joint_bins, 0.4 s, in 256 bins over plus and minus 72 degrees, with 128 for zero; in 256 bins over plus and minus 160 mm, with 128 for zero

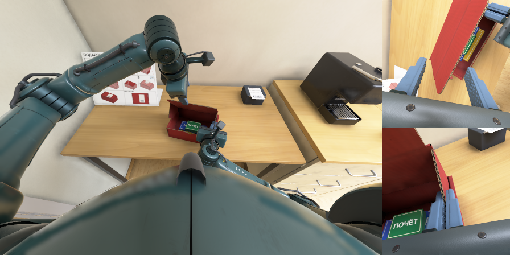R joints 14 17 -57 112 -46 -84 74, 471 -105 924, 91 -27 -33, -29 -96 -3, 2. L joints 78 23 -67 111 61 -98 -16, 473 20 1097, 44 -16 -88, -89 5 -45, 60. Torso joints 452. Base. Head 0 52. Camera 104 0 1372, 62 0 -79, 0 -100 0

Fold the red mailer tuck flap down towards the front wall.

128 128 128 128 128 128 128 0 131 116 122 99 127 136 100 138 128 128 128 128 128 128
